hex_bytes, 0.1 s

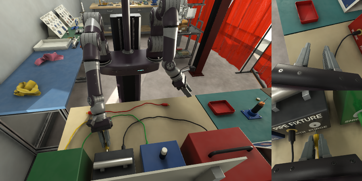R -147 614 279, 22 72 -65, -98 17 -14, 15. L 319 530 552, 64 74 -22, -32 -1 -95, 36. Base. Camera 1538, 0 68 73, 100 0 0

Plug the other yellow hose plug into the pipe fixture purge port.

81C7FC8047EB802818FFF8008008008008008009E8800800800
